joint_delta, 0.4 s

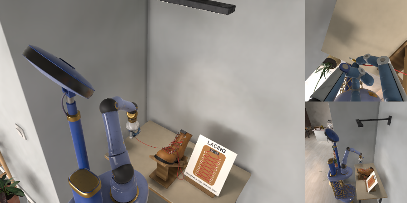R joints -66 36 -39 105 28 50 103, 427 267 964, 0 -1 -100, 0 -100 1, 14, tips 0 28 100, 9 3 134, -7 3 133. Torso joints 583. Base. Camera -517 -618 2174, 65 50 -57, 62 -79 2

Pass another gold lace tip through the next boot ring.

R559439470516458563436486t500500500i498501500m505499496 B500500500
